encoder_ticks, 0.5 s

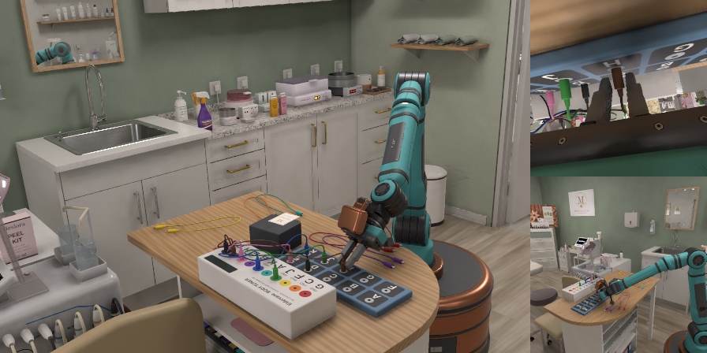R joints -24 7 111 -66 26 83, 810 241 44, 80 -8 -59, 10 100 0, 19. Base. Camera 1858 1048 740, -65 -69 -32, -71 70 -6
1769,2132,3316,1294,2349,2988,19,0,0,2048

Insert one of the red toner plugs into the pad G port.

1732,2081,3272,1581,2586,2847,28,0,0,2048
